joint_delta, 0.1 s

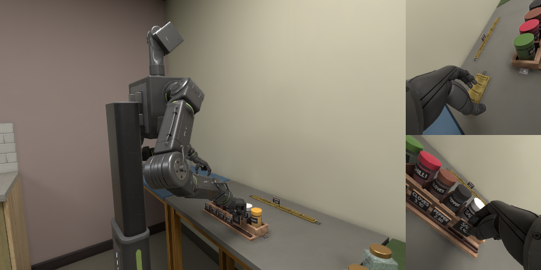R joints -43 31 -14 117 -30 -30 57, 274 -239 894, 20 0 -98, 98 0 20, 0, tips 12 35 104, 21 44 106, 5 46 105, -8 34 51, -15 29 52. L joints -16 25 -13 121 -156 61 172, 372 167 957, 0 0 -100, -87 50 0, 45, tips 13 -10 105, 20 -68 105, 6 -68 106, -9 -34 55, -18 -33 50. Torso joints 938. Base. Camera -328 -899 1341, 55 83 -11, 83 -56 -3

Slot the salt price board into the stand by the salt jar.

R510481498488494488501500t506535478i494479489m499484490r500500499l501500500 L500500500500500500500501t500500500i500501500r500500500l500500500 B500500500
